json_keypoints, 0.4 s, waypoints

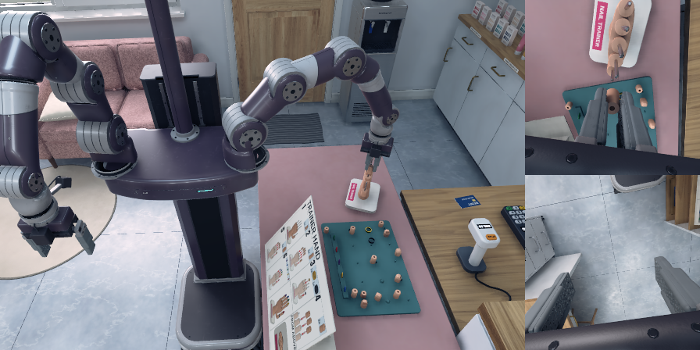R 341 -230 409, 0 0 -100, 0 100 0, 94. L -65 616 230, 1 -1 -100, 38 92 -1, 16. Base. Camera 834 220 1105, -71 1 -70, 4 100 -3
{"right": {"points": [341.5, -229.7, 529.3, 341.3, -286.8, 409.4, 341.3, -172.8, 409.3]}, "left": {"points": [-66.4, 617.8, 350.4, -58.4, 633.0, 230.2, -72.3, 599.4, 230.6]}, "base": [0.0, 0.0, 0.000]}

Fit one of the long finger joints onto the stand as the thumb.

{"right": {"points": [342.1, -230.3, 529.0, 342.0, -287.3, 409.0, 342.0, -173.3, 409.1]}, "left": {"points": [-65.9, 616.6, 314.9, -62.2, 625.3, 194.9, -69.7, 606.8, 195.0]}, "base": [0.0, 0.2, -0.001]}
